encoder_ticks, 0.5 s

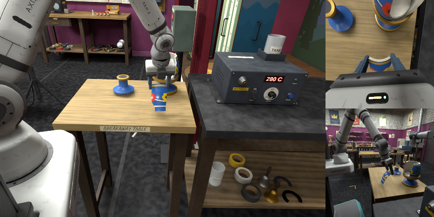R joints 59 31 111 33 28 -81, 389 -442 106, 34 -6 -94, -12 -99 3, 63. Torso joints 544. Camera -360 -228 465, 82 -26 -52, -28 -96 4
2723,2406,3308,2422,2368,1131,63,544

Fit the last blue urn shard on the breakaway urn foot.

2765,2360,3256,2621,2477,924,54,544
